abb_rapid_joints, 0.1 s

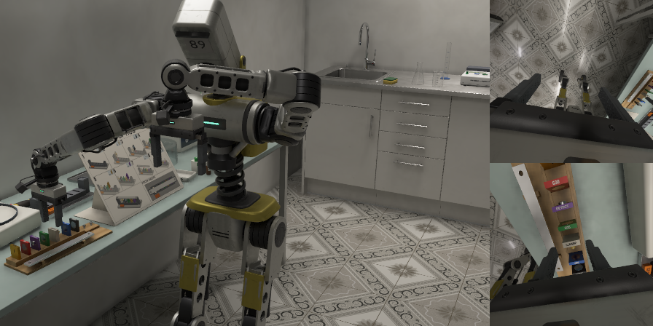R joints 92 -5 116 110 98 65 79, 294 -469 894, 0 0 -100, -9 -100 0, 54. L joints 124 29 -101 86 -61 98 -124, 448 126 1216, 0 0 -100, 0 -100 0, 110. Torso joints 470. Base. Camera 1479 832 1639, -84 -44 -32, -46 89 0
T_ROB_R: MoveAbsJ [92.2,-5.2,116.2,110.4,97.5,64.7,79.0], vmax, fine, tool0;
T_ROB_R: g_MoveTo 53.6;
T_ROB_L: MoveAbsJ [124.4,29.3,-101.3,85.8,-60.8,98.3,-124.2], vmax, fine, tool0;
T_ROB_L: g_MoveTo 110.0;
Set_torso [470.3];
Set_base [0.0,0.0,0.0];

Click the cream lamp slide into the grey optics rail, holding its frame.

T_ROB_R: MoveAbsJ [91.3,-4.9,117.0,109.6,98.5,64.2,78.9], vmax, fine, tool0;
T_ROB_L: MoveAbsJ [124.4,29.2,-101.3,85.8,-60.8,98.3,-124.2], vmax, fine, tool0;
Set_base [0.1,0.0,0.0];
